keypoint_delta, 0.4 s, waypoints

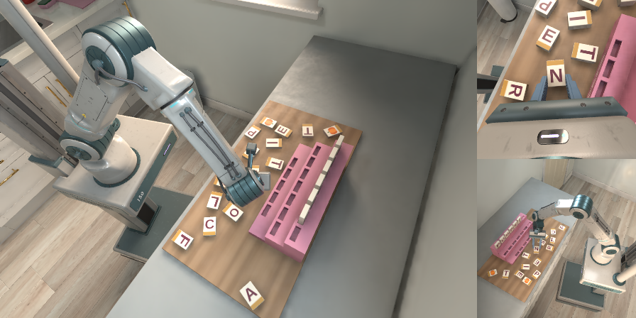R -31 676 381, 5 82 57, 100 0 -8, 35. Base. Camera 718, -9 83 55, 99 11 0

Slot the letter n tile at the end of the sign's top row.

R508366497530542412510527434 B500500500
